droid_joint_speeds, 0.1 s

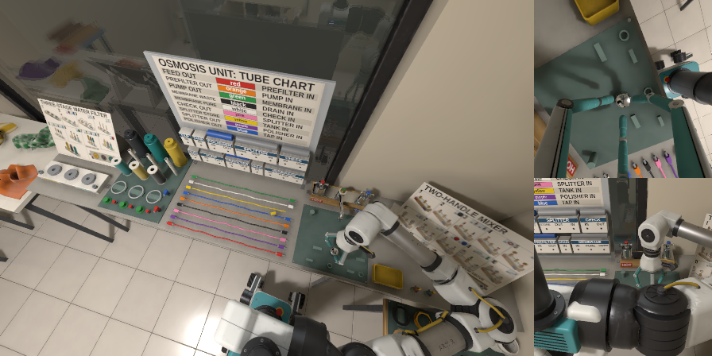R joints 80 57 -75 125 -95 97 116, 386 -176 49, 1 0 -100, -64 77 0, 40, tips 0 -26 199, 23 13 199, -23 13 199. Torso joints 311. Base. Camera 97 16 975, 47 19 -86, 36 -93 -1

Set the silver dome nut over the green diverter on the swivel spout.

[0.00, 0.00, 0.00, 0.00, 0.00, 0.00, 0.00, 0.74, 0.000, 0.000, 0.000, 0.000, 0.000, 0.000, 0.000, 0.000, 0.000, 0.000, 0.000, 0.000, 0.00]
